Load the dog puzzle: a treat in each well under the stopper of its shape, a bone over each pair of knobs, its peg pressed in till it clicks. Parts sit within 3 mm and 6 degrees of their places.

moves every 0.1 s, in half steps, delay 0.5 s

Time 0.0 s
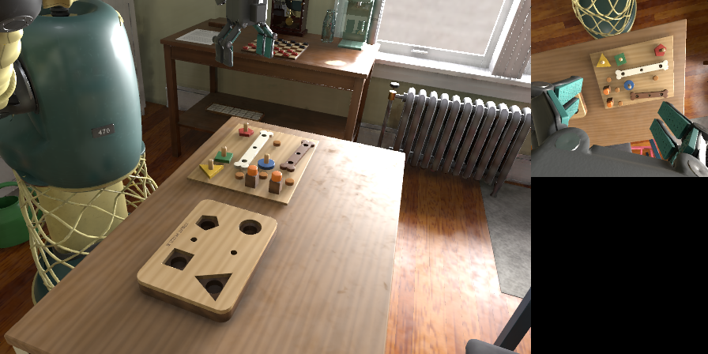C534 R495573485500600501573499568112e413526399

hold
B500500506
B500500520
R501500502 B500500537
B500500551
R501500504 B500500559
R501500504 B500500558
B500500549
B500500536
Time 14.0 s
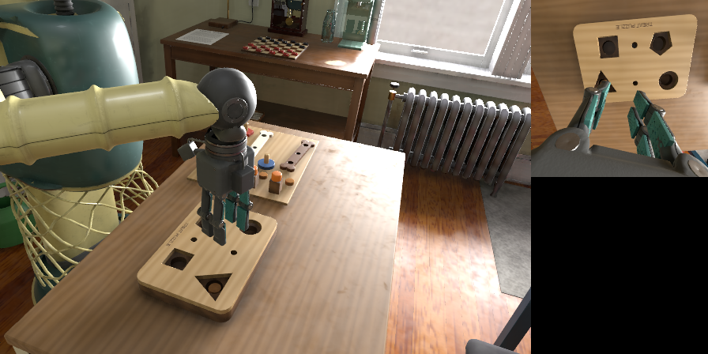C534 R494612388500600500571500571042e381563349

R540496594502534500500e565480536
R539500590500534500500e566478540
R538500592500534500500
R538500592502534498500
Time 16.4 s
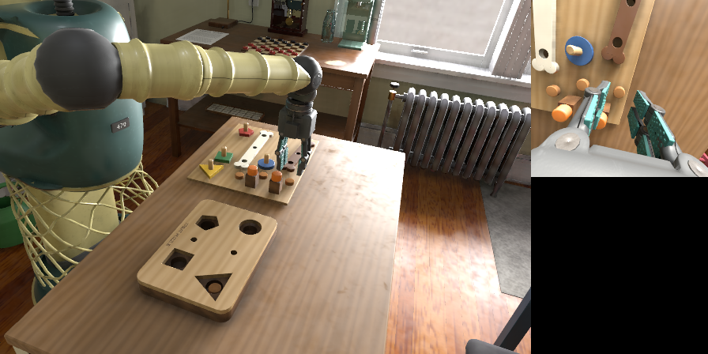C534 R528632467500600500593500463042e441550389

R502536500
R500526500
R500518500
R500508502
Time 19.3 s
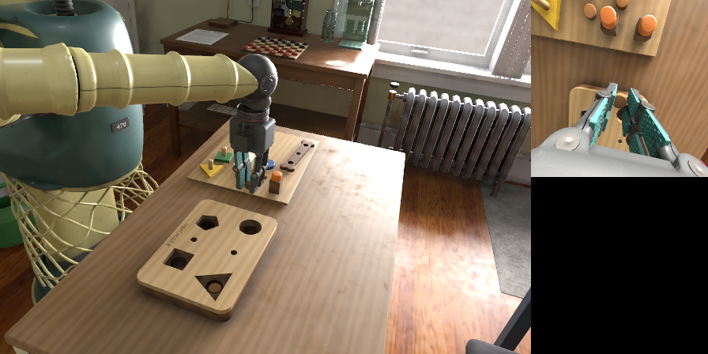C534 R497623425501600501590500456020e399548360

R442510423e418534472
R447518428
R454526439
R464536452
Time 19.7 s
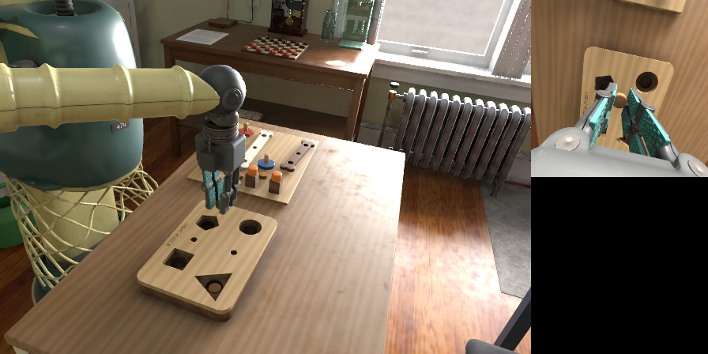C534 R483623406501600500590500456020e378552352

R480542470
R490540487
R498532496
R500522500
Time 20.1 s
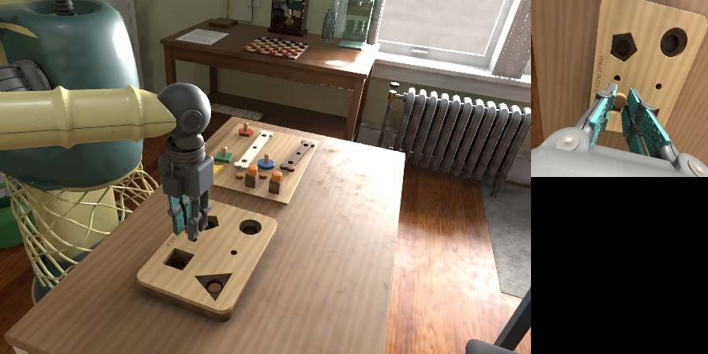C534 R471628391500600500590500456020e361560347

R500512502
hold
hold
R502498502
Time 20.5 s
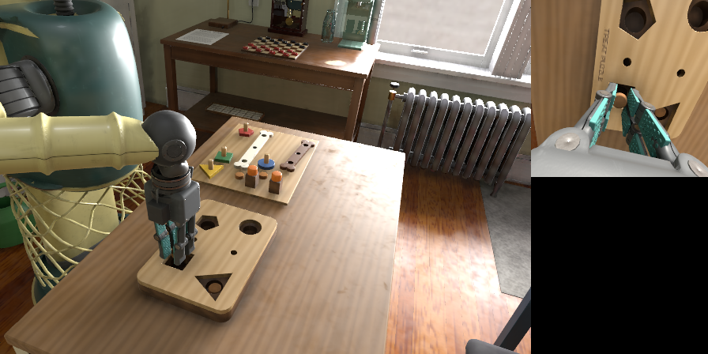C534 R469636388500600500590500456020e358564345

R502498502500500500518
hold
R500500500
R500500500
R500496500
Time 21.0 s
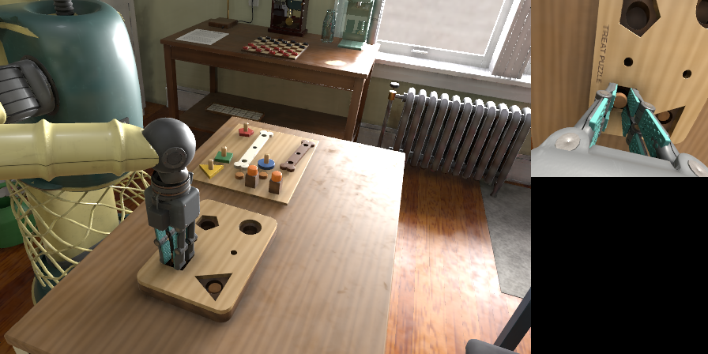C534 R469637388500600500590500456020e358564345

R500476502
R500454504500500500496
R503430510e501480506
R509414521
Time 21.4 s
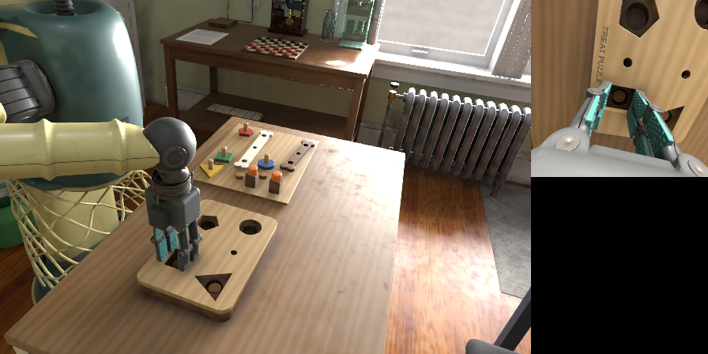C534 R469637388500600500590500456038e358564345

R520422544
R530434565
R538452580
R541470586
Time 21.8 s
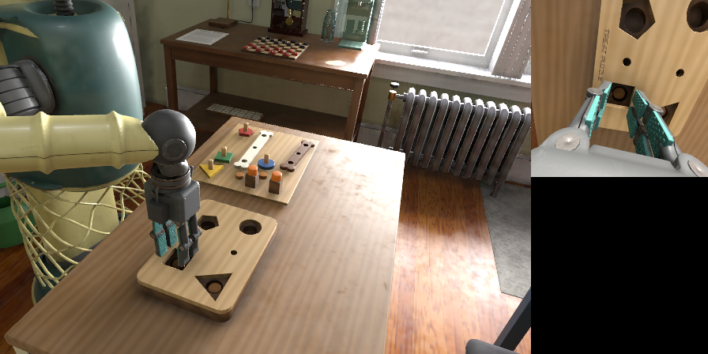C534 R469630389500600500590500456035e357561346

R543484589
R544492591e578474529
R544496593e578478530
R546500593e581478536
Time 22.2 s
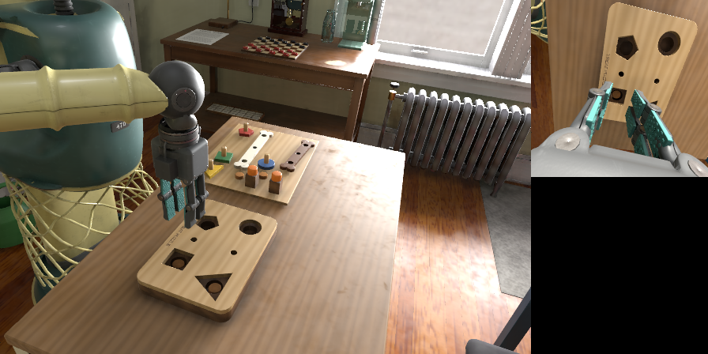C534 R475613399500600500590500456034e367551350

R546500593e582476540
R544500593e578478543
R544500593e578480545
R544500593e577482549
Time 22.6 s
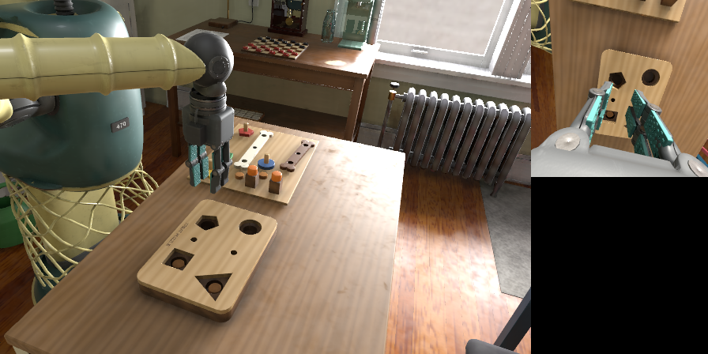C534 R484610419500600500590500456034e385544357

R544502591e575484551
R542506592e575490555
R543516589
R541530586
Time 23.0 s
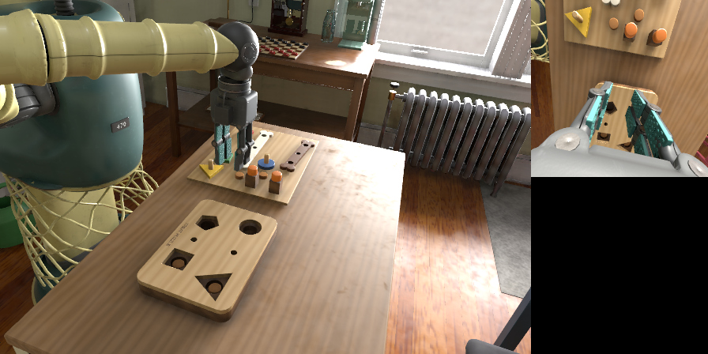C534 R495610443500600500590500456034e403539367

R532552564
R521570542
R510572519
R502562504
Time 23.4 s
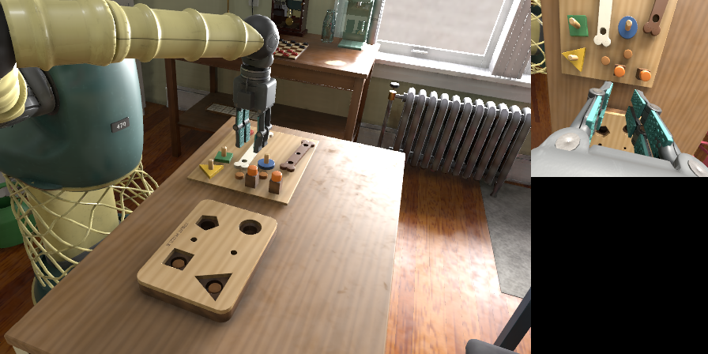C534 R504611460500600500590500456034e421536380

R500546500
R500530498500500498500
R500514500
hold
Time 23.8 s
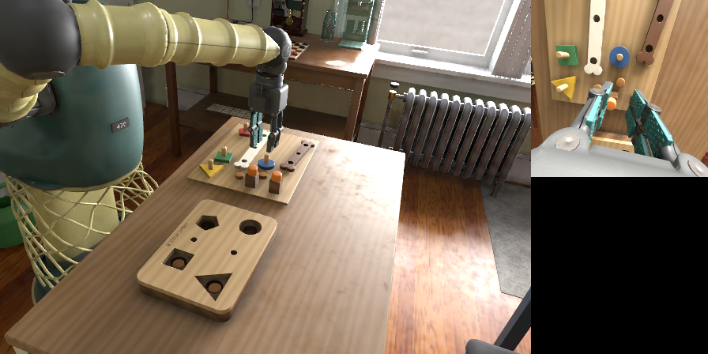C534 R510623473499600500590501456034e432540387

hold
R500518498
R500536498
R500540500
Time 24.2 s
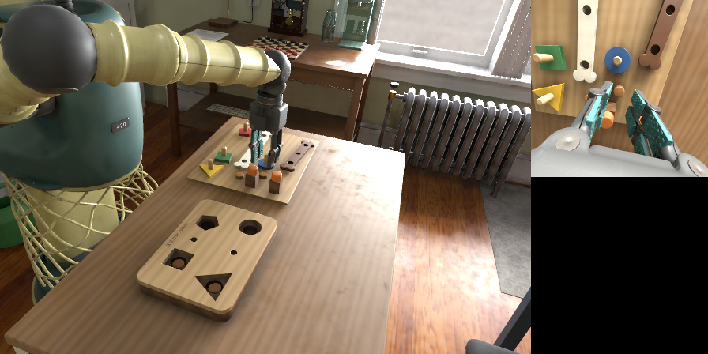C534 R510632473500600500590500456034e434543386

R500536500
R500526500
R500518500
R498510500
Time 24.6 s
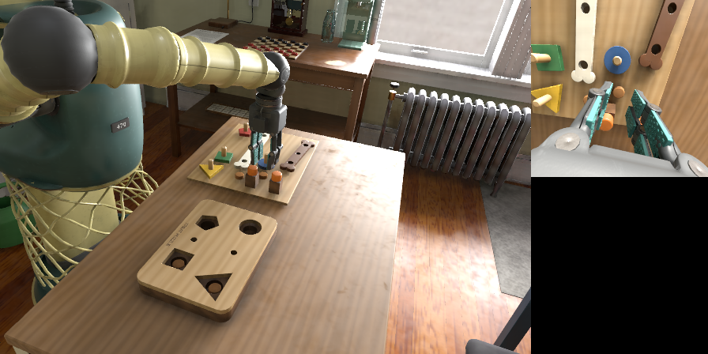C534 R510635473500600500590500456034e435545386

hold
R500500502
R500498502500500500478
hold
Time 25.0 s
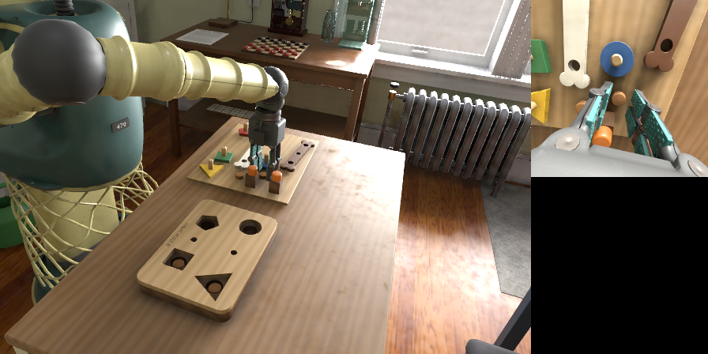C534 R510642473500600500590500457034e436548386

R500500500
hold
hold
hold
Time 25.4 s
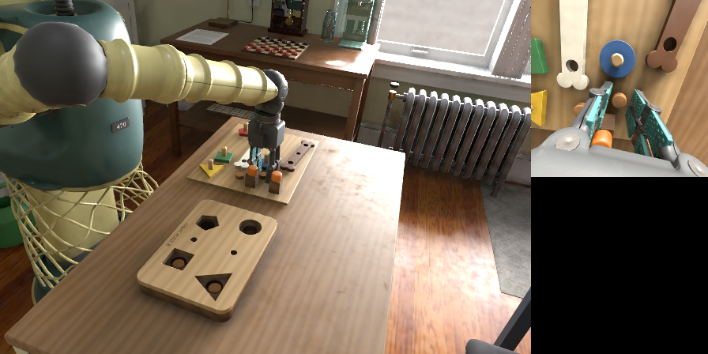C534 R510643473500600500590500456034e436548386

R500476500500500500490
R500450500
R498422502
R495412495
R481432462
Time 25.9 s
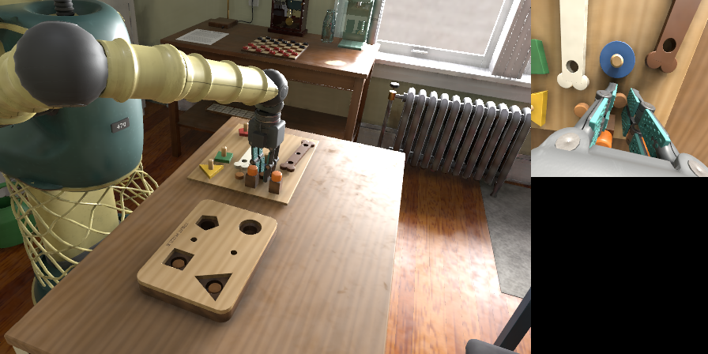C534 R510643473500600500590500456020e436548386

R463462428
R452484409e423508433
R450494407
R452500407
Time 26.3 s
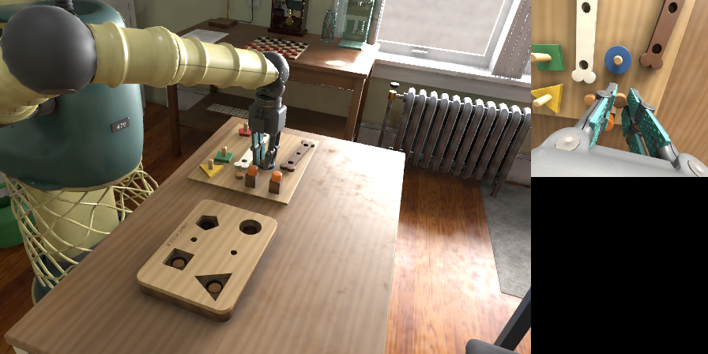C534 R509626472501600500590499457020e432541386

R452500405
R450502405
R450504405
R453508411
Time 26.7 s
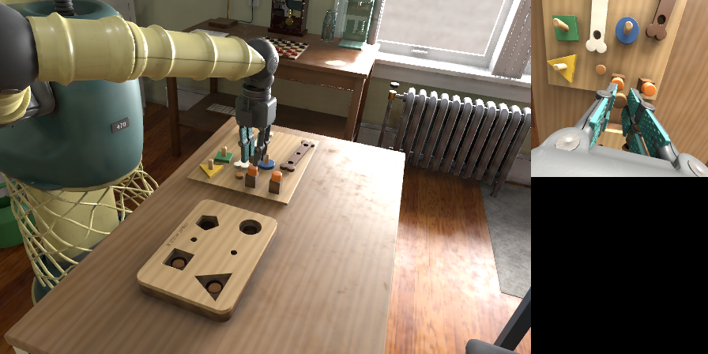C534 R500623455501600501590499456020e415541373

R456516419e424530459
R463528432e441534467
R473536445
R484542468
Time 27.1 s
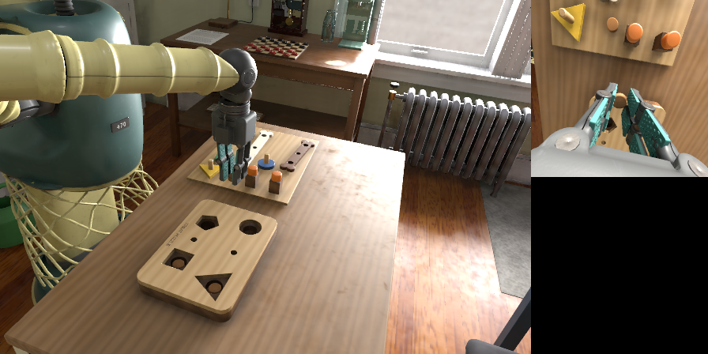C534 R488623431501600501590499456020e396545361

R492542485
R497532494
R500522500
R500512502
